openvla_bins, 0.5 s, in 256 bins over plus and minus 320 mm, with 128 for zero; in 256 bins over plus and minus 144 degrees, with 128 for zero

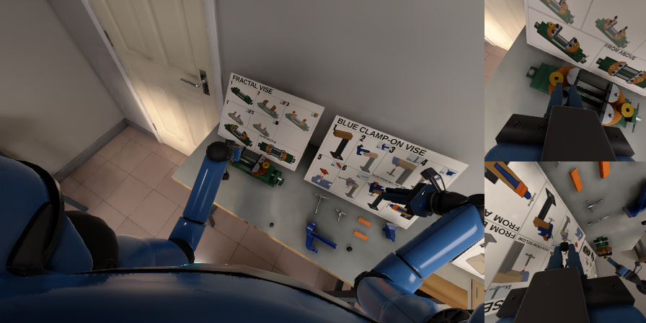R 490 109 696, -34 -2 94, -78 56 -27, 15. L -36 -43 878, 18 -7 98, 96 24 -15, 15. Base. Camera 1716, 0 -54 -84

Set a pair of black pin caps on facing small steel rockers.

74 111 139 126 124 124 0 128 128 128 128 128 128 0 128 128 128
